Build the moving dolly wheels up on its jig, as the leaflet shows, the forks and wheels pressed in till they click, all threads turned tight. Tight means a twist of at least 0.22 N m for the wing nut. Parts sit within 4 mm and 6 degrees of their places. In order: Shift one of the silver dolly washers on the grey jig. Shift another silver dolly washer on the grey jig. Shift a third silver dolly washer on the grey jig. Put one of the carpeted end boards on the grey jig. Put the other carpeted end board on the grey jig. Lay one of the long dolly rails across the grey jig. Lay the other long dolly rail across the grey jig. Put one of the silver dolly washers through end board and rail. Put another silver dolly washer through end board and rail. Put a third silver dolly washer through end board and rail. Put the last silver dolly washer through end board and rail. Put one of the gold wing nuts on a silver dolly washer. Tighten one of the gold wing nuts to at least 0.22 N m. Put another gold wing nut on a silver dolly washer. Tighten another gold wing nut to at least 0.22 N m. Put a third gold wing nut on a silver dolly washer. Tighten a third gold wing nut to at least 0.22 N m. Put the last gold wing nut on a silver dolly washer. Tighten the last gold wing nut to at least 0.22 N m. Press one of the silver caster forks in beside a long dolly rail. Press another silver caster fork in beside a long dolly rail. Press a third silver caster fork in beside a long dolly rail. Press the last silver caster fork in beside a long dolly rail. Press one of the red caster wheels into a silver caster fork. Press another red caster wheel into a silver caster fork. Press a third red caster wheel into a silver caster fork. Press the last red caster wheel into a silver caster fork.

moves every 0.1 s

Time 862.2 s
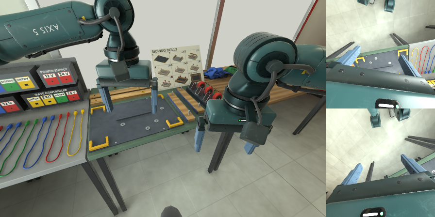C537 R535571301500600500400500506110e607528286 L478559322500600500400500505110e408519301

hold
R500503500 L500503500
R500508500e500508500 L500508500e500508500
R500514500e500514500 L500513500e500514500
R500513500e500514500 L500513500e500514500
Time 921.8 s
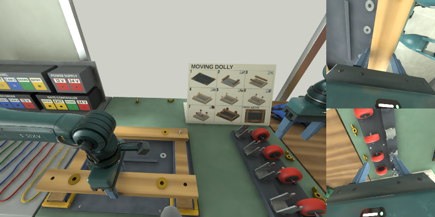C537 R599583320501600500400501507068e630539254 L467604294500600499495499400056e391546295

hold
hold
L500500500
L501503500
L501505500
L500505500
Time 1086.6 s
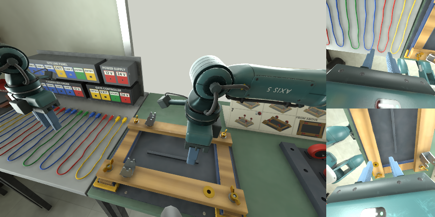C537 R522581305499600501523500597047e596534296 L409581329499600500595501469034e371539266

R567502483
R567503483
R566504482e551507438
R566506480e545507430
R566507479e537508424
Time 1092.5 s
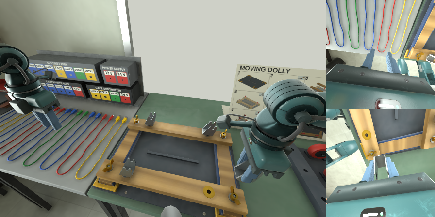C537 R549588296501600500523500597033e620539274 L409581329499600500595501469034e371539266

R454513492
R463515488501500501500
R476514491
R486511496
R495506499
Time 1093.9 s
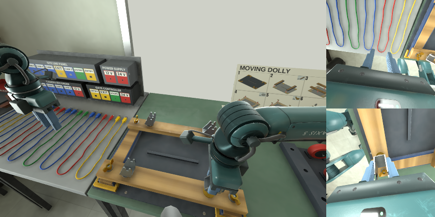C537 R531596292500600501523499597033e606542289 L409581329499600500595501469034e371539266

R500506500
R500506500
R500506500
R500505500
R500505500
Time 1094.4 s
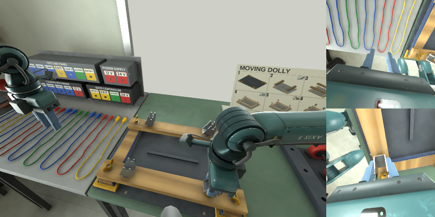C537 R531599292500600500524500597033e606544289 L409581329499600500595501469034e370539266

R500505500
R500506500
R500505500
hold
hold
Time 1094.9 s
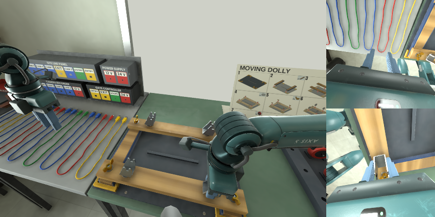C537 R531602292500600500524500597033e606545289 L409581329499600500595501469034e370539266

hold
R500505500
R500509500
R499512500e499503501
R500516500500500501500
R500516500
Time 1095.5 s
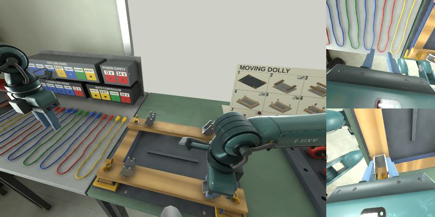C537 R531602293500600500524500597033e606544290 L409580329499600500595501469034e371539267

R500515500
R500508500
R500502500
R500499500
R500497500
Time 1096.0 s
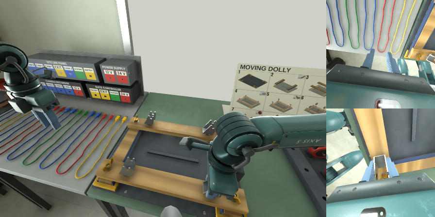C537 R531602292499600501524500597033e607544289 L409580329499600500595501469034e371538266

hold
hold
R500500500
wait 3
R500500500500500500514
hold
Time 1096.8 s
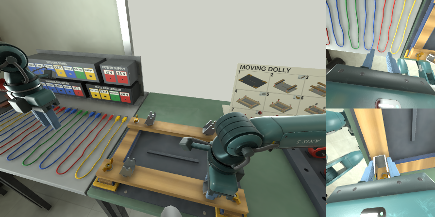C537 R531602292499600501524500597036e607544289 L409580329499600500595501469034e371538266

hold
hold
R500499500500500500529
R500490500
R500478500
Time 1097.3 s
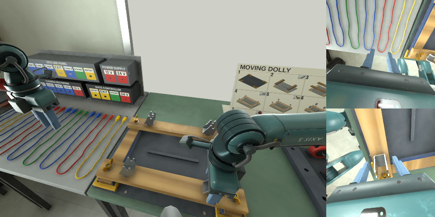C537 R531599292499600501524500597069e607544289 L409580329499600500595501469034e371538266

R501470499
R504468499
R511470500499504499500
R520474500499510499500
R528481500500515500500
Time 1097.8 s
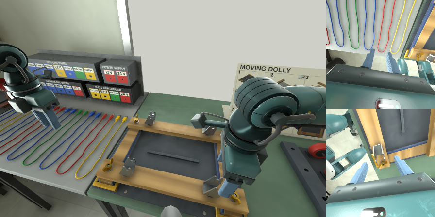C537 R537584292500600500532500595076e610536285 L409580329499600500595501469034e371538266

R534486498500518500500
R538490495500520500500
R540492493500520499500
R542496491500519499500
R544498491500519499500
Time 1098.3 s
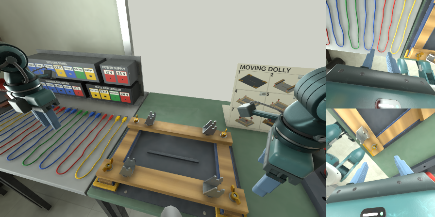C537 R555579289500600501560500580076e625536265 L409580329499600500595501469034e371538266

R545501489500519500500
R545502488499519500500
R545504488499519500500
R545505489500520499500
R546506488500520499500
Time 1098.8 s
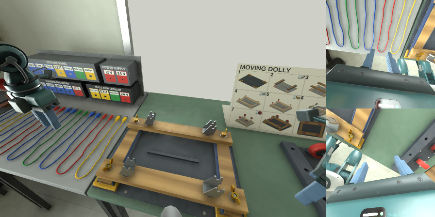C537 R582581282500600500586500551076e634541234 L409580329499600500595501469034e371538266

R545507487500519499500e499509446
R545509486500519499500e494510449
R545510486500519500500
R544511486500519500500
R543512486500519499500
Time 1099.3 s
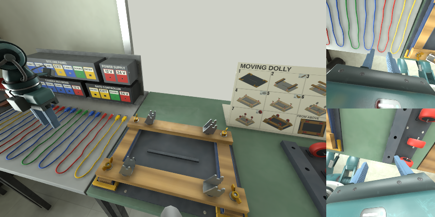C537 R605585275500600500598500518076e630544207 L409578329499600500595501469034e371538266

R542513485500520499500
R541514485500519499500
R538515484500519500500
R536516484500519500500
R533517484500516499500
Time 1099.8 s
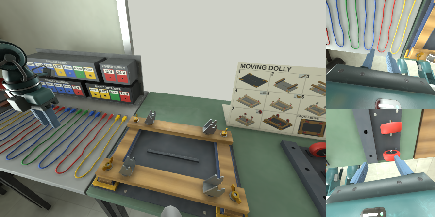C537 R625593266501600499599499484076e624542193 L409579329499600500595501469034e371538266

R529518485500511499500
R521516489500506500500
R513512493
R506507497
R502503499500500499500
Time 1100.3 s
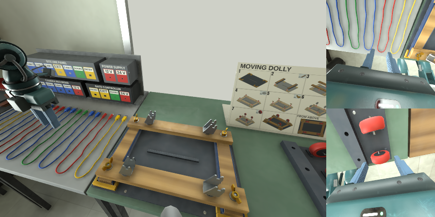C537 R634599261501600499597499476076e622541188 L409579329499600500595501469034e371538266

hold
hold
hold
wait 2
R499509500500500501500
R499520500
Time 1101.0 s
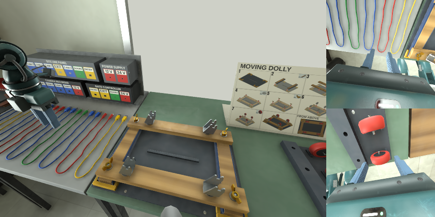C537 R633602261501600499597499476076e622541188 L409579329499600500595501469034e371538266

R499526500
R500526500
R500520500
R500512500
R500505500e500504499
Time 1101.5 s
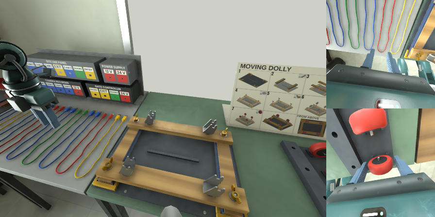C537 R633612261501600499597499476076e622541190 L409579329499600500595501469034e371538266

hold
hold
R500500500500500500460
R500500500500500500460
R500500500500500500460
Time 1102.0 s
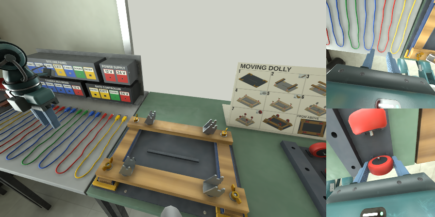C537 R633612261501600499597499476064e622542189 L409579329499600500595501469034e371538266

R500500500500500500460
R500499500500500500490
R500494500500500500490
R500488500500500500490
R500485500
